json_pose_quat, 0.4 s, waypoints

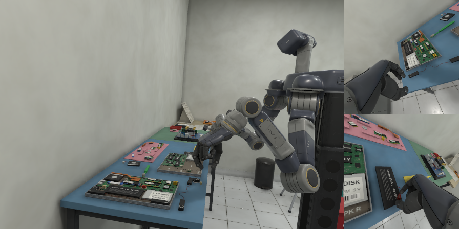R 461 -240 23, -1 1 -100, 70 -71 -1, 9, tips 15 30 124, 15 64 125, 7 42 72, -10 41 64, -22 41 58. L 433 429 155, 0 0 -100, -98 -20 0, 26, tips 15 -26 124, 23 -67 125, 7 -67 125, -10 -40 66, -22 -39 59. Base. Camera 431 1204 404, 17 -98 -11, -98 -18 7
{"right": {"position": [0.461, -0.240, 0.023], "rotation": [0.005, -0.926, -0.379, 0.001], "gripper": 0.009, "thumb": [0.015, 0.030, 0.124], "index": [0.015, 0.064, 0.125], "middle": [0.007, 0.042, 0.072], "ring": [-0.010, 0.041, 0.064], "little": [-0.022, 0.041, 0.058]}, "left": {"position": [0.433, 0.429, 0.155], "rotation": [0.001, 0.775, -0.632, -0.001], "gripper": 0.026, "thumb": [0.015, -0.026, 0.124], "index": [0.023, -0.067, 0.125], "middle": [0.007, -0.067, 0.125], "ring": [-0.010, -0.040, 0.066], "little": [-0.022, -0.039, 0.059]}, "base": [0.000, 0.000, 0.000]}

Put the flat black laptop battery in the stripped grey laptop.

{"right": {"position": [0.461, -0.239, 0.036], "gripper": 0.010, "thumb": [0.015, 0.030, 0.125], "middle": [0.007, 0.042, 0.073], "ring": [-0.010, 0.040, 0.066], "little": [-0.021, 0.040, 0.058]}, "left": {"little": [-0.021, -0.039, 0.060]}}
